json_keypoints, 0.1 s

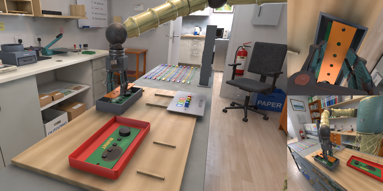R 825 96 93, 0 0 -100, 95 33 0, 49. Camera 235 671 367, 57 -74 -34, -78 -62 3
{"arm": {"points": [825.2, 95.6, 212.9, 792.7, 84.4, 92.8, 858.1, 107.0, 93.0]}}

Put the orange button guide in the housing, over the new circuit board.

{"arm": {"points": [824.6, 95.1, 211.6, 794.7, 84.8, 91.6, 854.8, 105.5, 91.7]}}
